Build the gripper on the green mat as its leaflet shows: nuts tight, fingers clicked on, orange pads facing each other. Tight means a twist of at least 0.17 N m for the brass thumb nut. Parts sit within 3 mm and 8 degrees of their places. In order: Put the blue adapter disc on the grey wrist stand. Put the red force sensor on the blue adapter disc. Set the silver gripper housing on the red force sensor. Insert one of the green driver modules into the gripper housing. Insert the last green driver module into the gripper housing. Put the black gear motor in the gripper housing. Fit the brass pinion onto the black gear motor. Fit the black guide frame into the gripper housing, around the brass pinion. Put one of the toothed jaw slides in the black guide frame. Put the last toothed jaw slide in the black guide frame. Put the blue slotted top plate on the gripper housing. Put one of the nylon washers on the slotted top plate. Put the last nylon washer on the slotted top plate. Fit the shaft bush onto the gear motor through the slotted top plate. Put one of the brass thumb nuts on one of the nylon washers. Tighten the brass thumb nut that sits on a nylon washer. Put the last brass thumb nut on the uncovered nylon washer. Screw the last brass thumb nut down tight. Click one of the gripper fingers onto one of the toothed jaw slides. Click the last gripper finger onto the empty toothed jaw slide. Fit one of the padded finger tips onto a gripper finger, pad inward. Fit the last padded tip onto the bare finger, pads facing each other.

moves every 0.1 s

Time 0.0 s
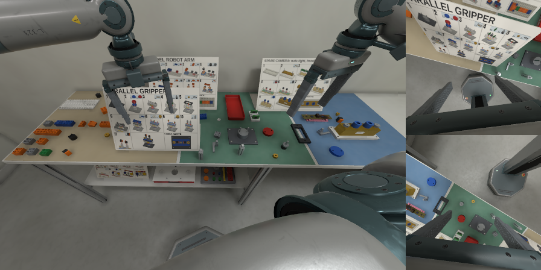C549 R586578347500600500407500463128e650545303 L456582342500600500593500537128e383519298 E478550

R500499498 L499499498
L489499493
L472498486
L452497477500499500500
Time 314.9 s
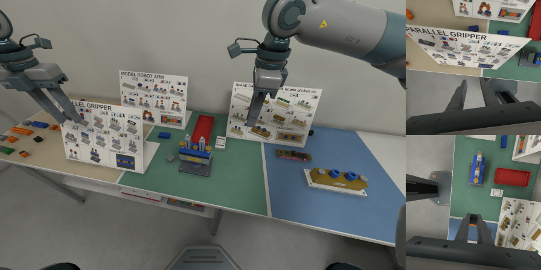C546 R537576339500600500523500597020e615527323 L390578344500600500600500505038e338535279 E500546

B514565500
B514566500
B513564500
B512560500
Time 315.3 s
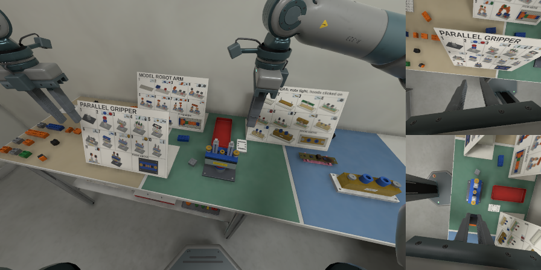C546 R537576339500600500523500597020e615527323 L390578344500600500600500504038e339535279 E500546

B511553500
R503499498500500500500 B510545500
B508535500
B505525500
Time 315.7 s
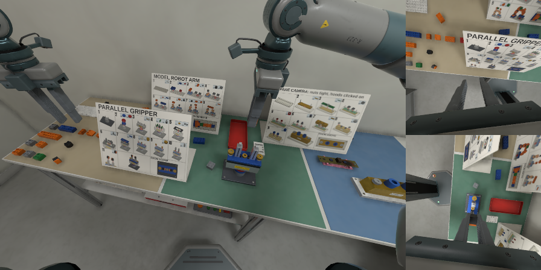C546 R538576339501600500523500597020e620527322 L391579344501600500600499504038e344535278 E500546

B503513500
hold
hold
hold
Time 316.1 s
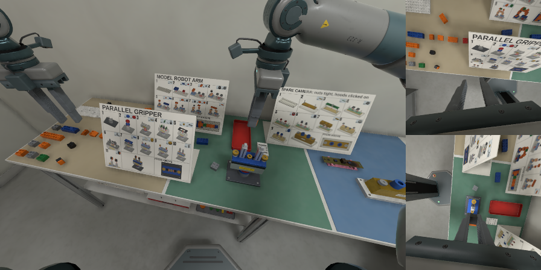C546 R538576339500600500523500597020e620527322 L391578344500600500600500504038e343535278 E500546

hold
hold
hold
hold
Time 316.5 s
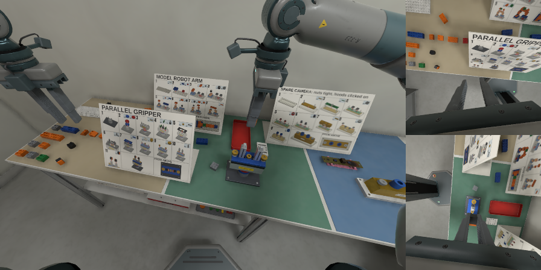C546 R537576339500600500523500597020e619527322 L390578344500600500600500504038e342535278 E500546

hold
R502501499
R503510498
R505522498
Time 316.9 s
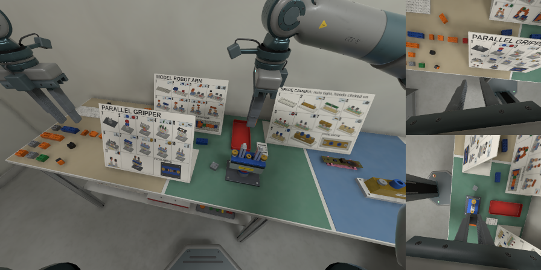C546 R537576339500600500523500597020e618527322 L390578344500600500600500504038e342535278 E500546

R509535497
R511543497 L501499499
R510543497
R507539497
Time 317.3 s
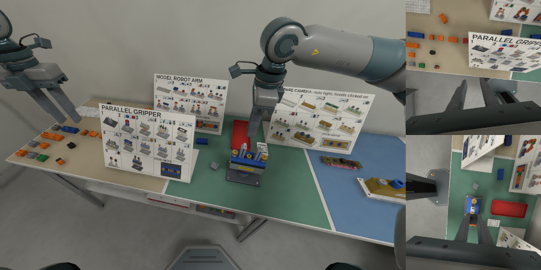C546 R540589339500600500523500597020e622535322 L390578344500600500600500504038e342535278 E500546

R504530498
R502521498
R501512499
hold
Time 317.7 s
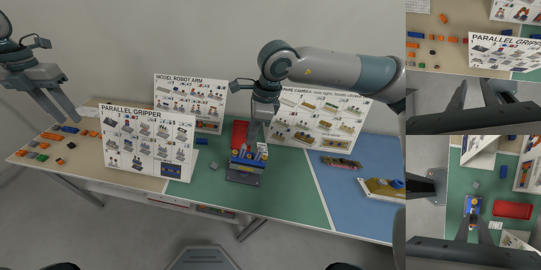C546 R541597338500600500523500597020e623540322 L390578344500600500600500504038e342535278 E500546

hold
hold
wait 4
R499500499
R497501499500501500500
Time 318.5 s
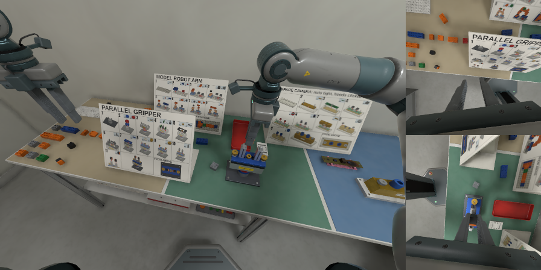C546 R541598339500600500523500597020e623541322 L390578344500600500600500504038e342535278 E500546

R495503499
R495504499
R495504499500501500500
R495504499
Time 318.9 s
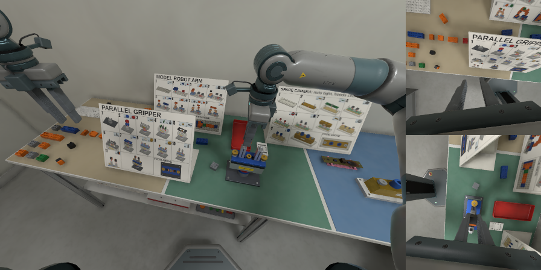C546 R539599339501600500524500597020e622541323 L390578344500600500600500504038e342535278 E500546

R497503499
R499503499
R500502499
R501502499
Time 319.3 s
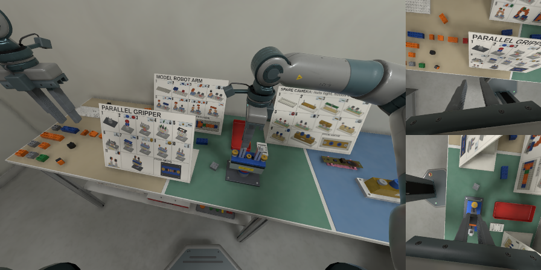C546 R538600339501600500524500597020e621542324 L390578344500600500600500504038e342535278 E500546

R501503499e500500500
R501503499
R501503499
hold
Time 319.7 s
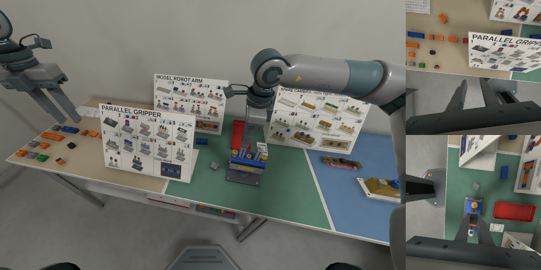C546 R538601339501600500524500597020e621542324 L390578344500600500600500504038e342535278 E500546

R501502499
hold
hold
R501500499
R501496499
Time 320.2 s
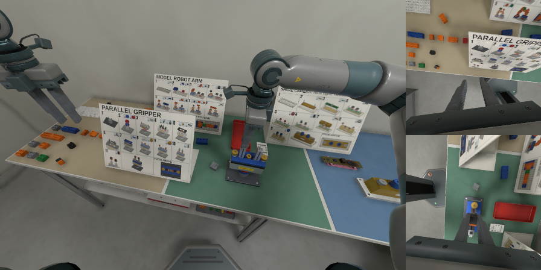C546 R538602339500600500524500597020e621542324 L390579344500600500600500504038e342535278 E500546

R500494499
hold
hold
hold
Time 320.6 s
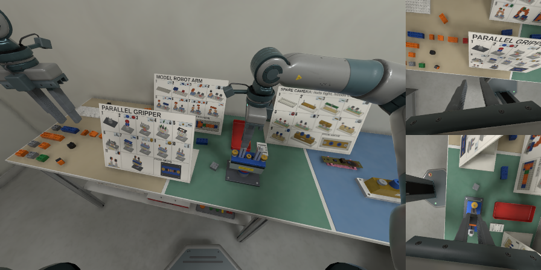C546 R538600339500600500524500597020e621541324 L390578344500600500600500504038e342535278 E500546

R501501499
R501502499
R501503498
R501502499
R501503499
hold
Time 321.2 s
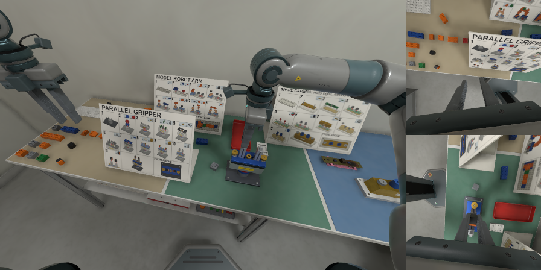C546 R538601339501600500524500597020e621542324 L390579344500600500600500504038e342535278 E500546

hold
R501500499
R501498499
R502498498
R503497498
R503498498
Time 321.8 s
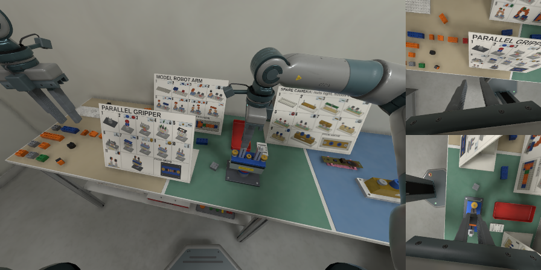C546 R538600339500600500524500597020e621542324 L390579344500600500600500504038e342535278 E500546

hold
R502501499
R501502499
R501503499
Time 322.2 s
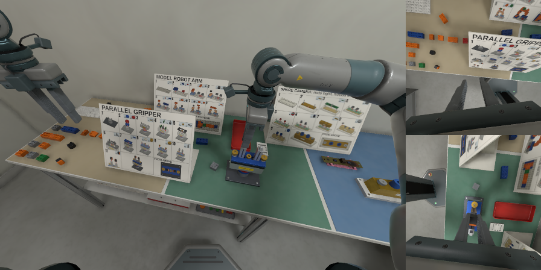C546 R538600339500600500524500597020e621542323 L390578344500600500600500504038e342535278 E500546

R501503499
hold
hold
hold
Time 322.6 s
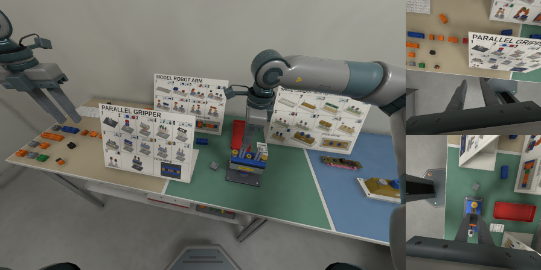C546 R538601339500600500524500597020e621542323 L390578344500600500600500504038e342535278 E500546

R501506498
R501511499
R501511499
R501507499
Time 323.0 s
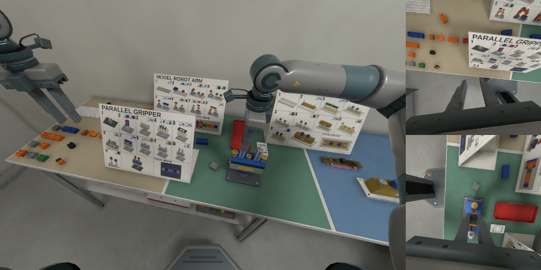C546 R538604339501600500524500597020e621544324 L390578344500600500600500504038e342535278 E500546

hold
hold
R500500499
R499500499
hold
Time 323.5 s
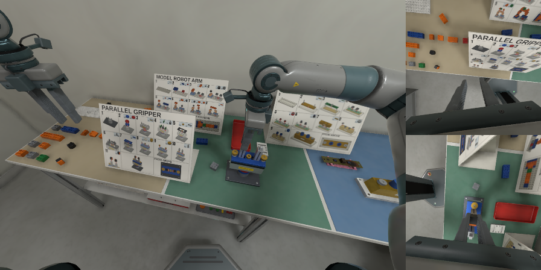C546 R538604339501600500524500597020e621544324 L390579344500600500600500504038e342535278 E500546

hold
hold
hold
R500500499500500501518
hold
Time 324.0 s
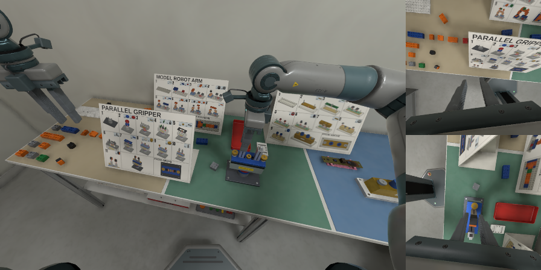C546 R538604339500600500524500597038e621544324 L390578344500600500600500504038e342535278 E500546

hold
hold
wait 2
R502486499 L495504499500489500500
R506472499 L488509500500477500500
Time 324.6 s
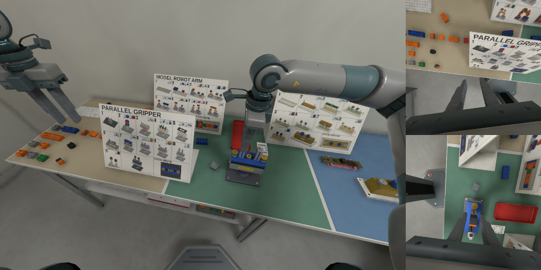C546 R538603339500600500524500597038e621544324 L389579344500600500600500510038e342535278 E500546

R519457500 L480515501500462500500
R535452500e525476477 L474519502500452500500
R555458502e538482465 L471522502500446500500
R570469503e548491455 L470523502500443500500
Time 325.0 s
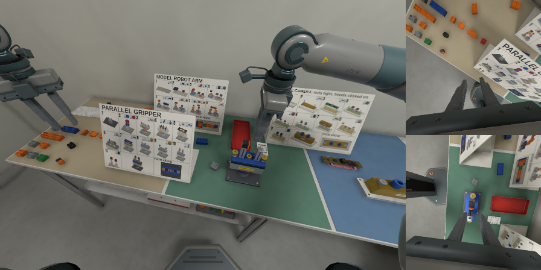C546 R549589340500600500524500597038e628537318 L381586345501600500582500557038e340539274 E500546

R579479504 L470523502500442501500
R583484504 L469523502500441501500
R583486504 L469524502500441501500
R582486504 L468524502500441500500e496507490
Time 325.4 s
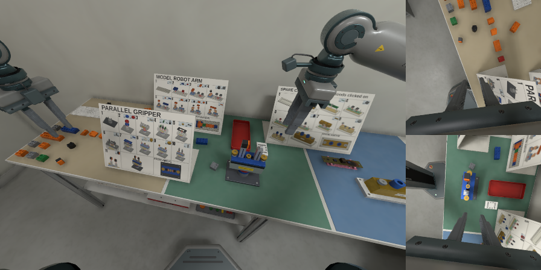C546 R575584341499600500524500597038e644538301 L371593346500600499530501595038e338542270 E500546

R580487504 L468524502501442500500e496506489
R576487504 L468524502501442501500
R568489503 L468524502501442501500
R559490503 L468524503500442501500
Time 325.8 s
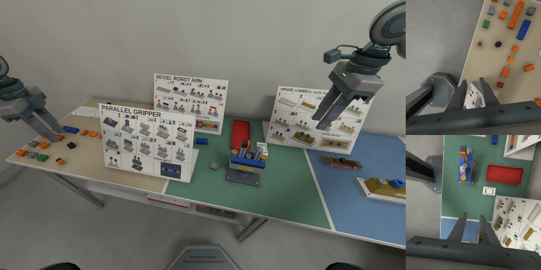C546 R598580343499600500524500597038e653541286 L360601348500600500467500594038e337544267 E500546

R547492502 L468524503500441500500
R535494502 L468524503500441500500
R522496501 L468524502501441500500
L468524502501442501500
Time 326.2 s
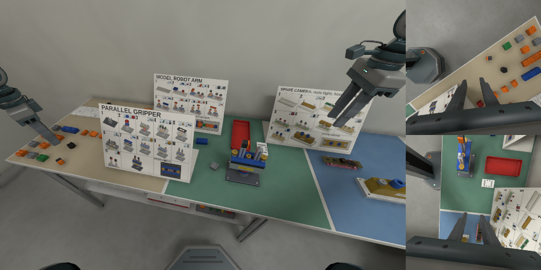C546 R609578344499600500524500597038e657542280 L350609349501600500416501555038e336547265 E500546

L467524502500442501500e500503499
L467523502500442501500e500503501
L468523503500442501500e501502503
L469523502500442501500e501504504
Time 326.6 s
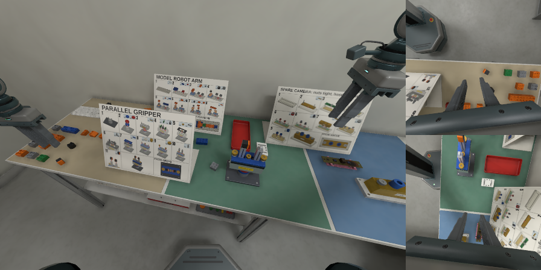C546 R610578344500600500524500597038e657542280 L340617350500600499400500494038e336549265 E500546

L469523502501443501500e501504505
L470522502501445501500e501505505
L473520502501451501500e502502506
L477517502500457500500e502503507
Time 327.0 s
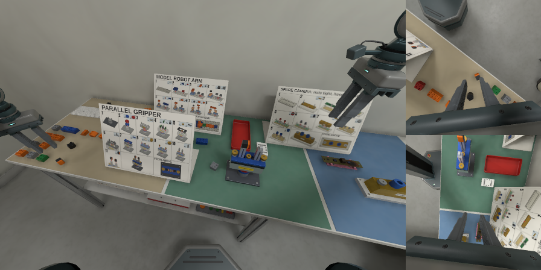C546 R610578344500600500524500597038e657542280 L330625351500600500421500439038e336550266 E500546

L483512501500466500500
L487508500500474500500
L493505500
L496502500501492501500
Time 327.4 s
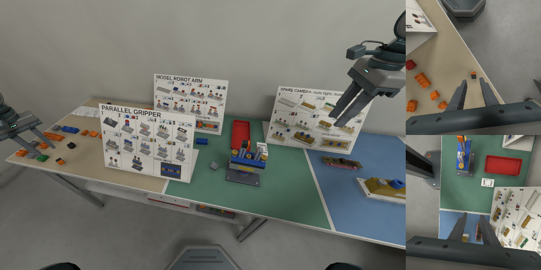C546 R610578344500600500524500597038e657542280 L326628351501600500441500420038e337551267 E500546

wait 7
R500499498
hold
hold
hold
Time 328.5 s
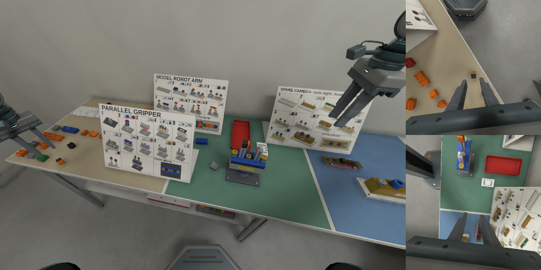C546 R609578344500600500524500597038e657542280 L326628352500600500442500419038e336551267 E500546

L500512499500501500500
L500525499500502500500
R500500499 L499539499500503500500
L499544500500504500500
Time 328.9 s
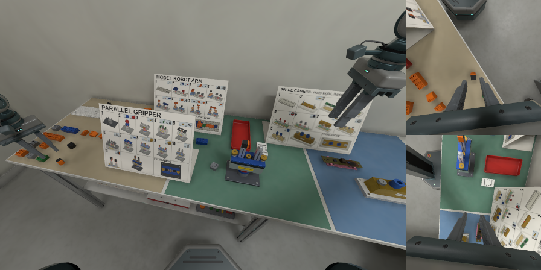C546 R609578344500600500524500597038e657542280 L326634352500600500441500420038e337552268 E500546

L499544500
L500540500
L500531499
L501523499
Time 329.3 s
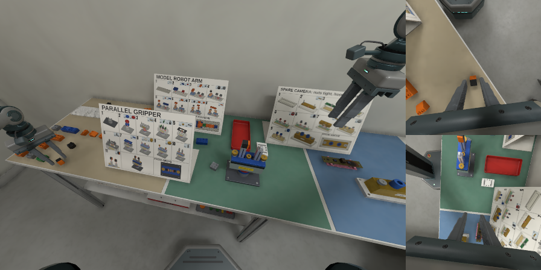C546 R609578344500600500524500597038e657542280 L325648352500600500438500421038e338556271 E500546

L501513499
R501499499
L500502499
L500500499
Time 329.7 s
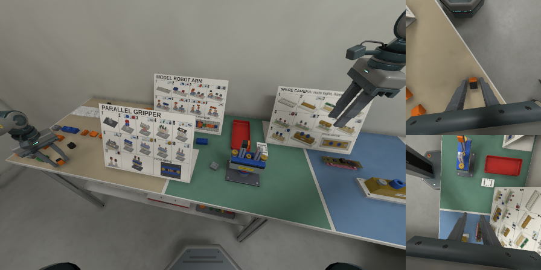C546 R609578344500600500524500597038e657542280 L325652352500600500438500421038e338557272 E500546

hold
hold
L501499499500500500462
hold
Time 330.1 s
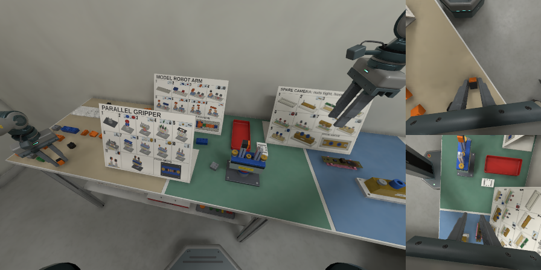C546 R609578344500600500524500597038e657542280 L325652352500600500438500421019e338557272 E500546

hold
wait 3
L500482499
L501464499
Re499501502 L503441499e497482491
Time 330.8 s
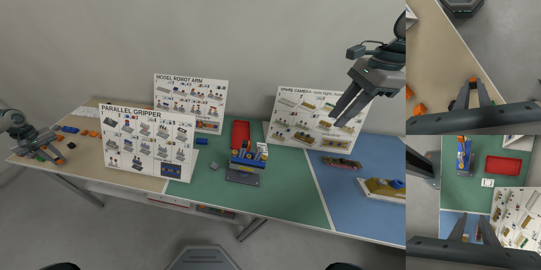C546 R609578344500600500524500597038e657542280 L326648352500600500438500421020e338556271 E500546

Re499497501 L510427499500502500500
L528427498500510500500
L549436496499519500500
L568451496499528500500
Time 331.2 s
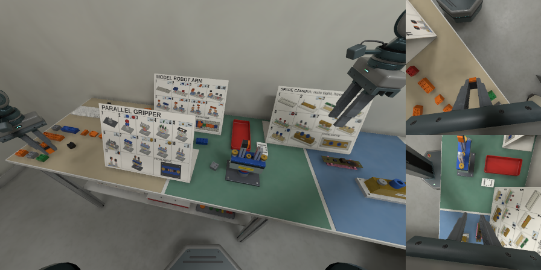C546 R609578344500600500524500597038e657541280 L332626352500600501432500427020e336550266 E500546

L580463495499532500500
L587471495499534499500
L590474495499535499500
L590475495499536499500e508487523
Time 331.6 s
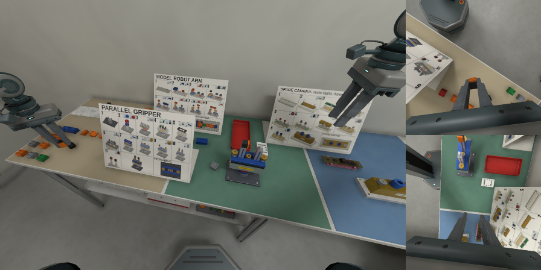C546 R609578344500600500524500597038e657541280 L358615351499600500411499455020e337548268 E500546

L591475495500536499500
L591476495500536499500
L591476495499535499500
L591477495499535499500e523481547
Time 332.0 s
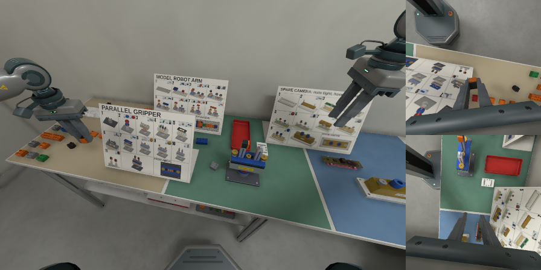C546 R609578344500600500524500597038e657541280 L386608350499600501400499492020e340543277 E500546

L590477495499535499500
L591476495499536499500
L591476494499536499500
L591476494500536499500e543477557
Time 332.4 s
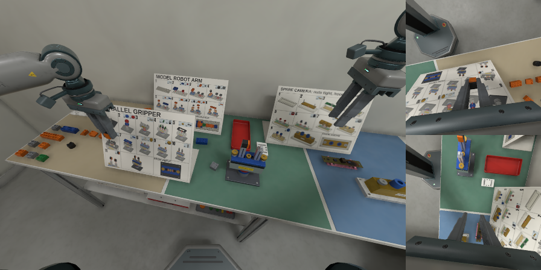C546 R609578344500600500524500597038e657541280 L414600348499600500405499531020e350536294 E500546

L590476494500535499500e549476557
L590476495500535499500e554475556
L589476494499535499500e560477555
L589476494499535499500e566478553
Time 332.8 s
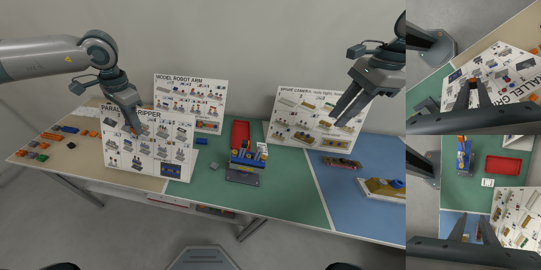C546 R609578344500600500524500597038e656541279 L443593347499600500424499565020e366528311 E500546

L589476494499535499500e571480550
L589476495500535499500e574480545
L588476495500535499500
L587476495501534499500
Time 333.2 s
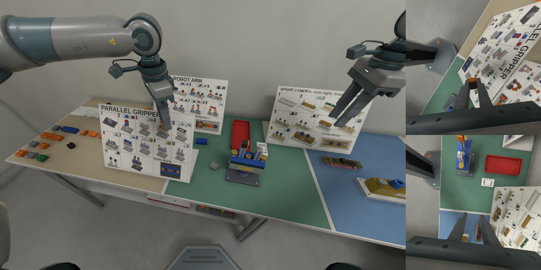C546 R609578344500600500524500597038e656541279 L471585346499600500454500589020e389521326 E500546

L584477495500533499500
L576479495500530499500
L566482495500527499500
L553486496500521499500
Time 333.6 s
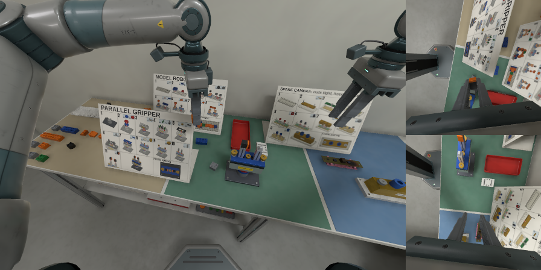C546 R609578344500600500524500597038e656541279 L494579345499600499483500599020e412518335 E500546

L540488496501516499500
L525492497501510499500
hold
hold
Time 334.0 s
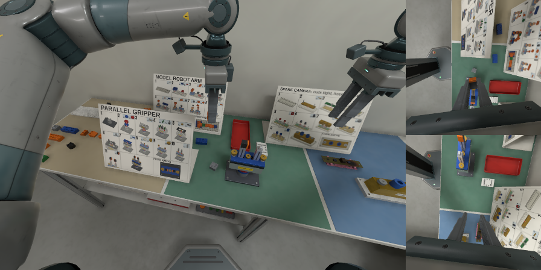C546 R609578343500600500524500597038e656541279 L507576344500600500501500600020e422517336 E500546

hold
hold
hold
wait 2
L497499499
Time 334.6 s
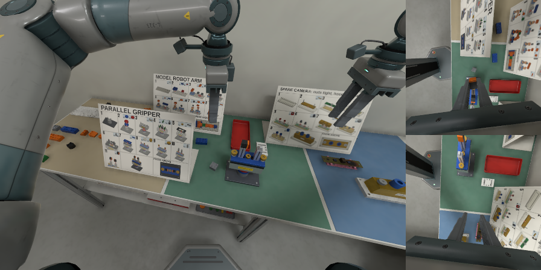C546 R609578344500600500524500597038e656541279 L507576344500600500502500600020e423517336 E500546

hold
hold
hold
hold
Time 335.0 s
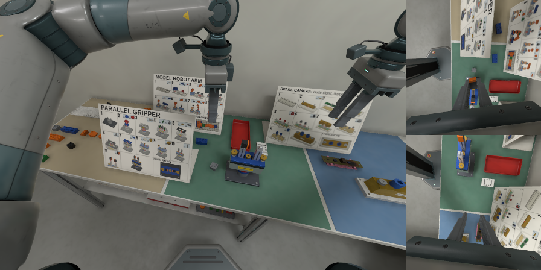C546 R609578344500600500524500597038e656541279 L507576344500600500502500600020e422517336 E500546

B500499499
B499494489
B498483472
B496473456
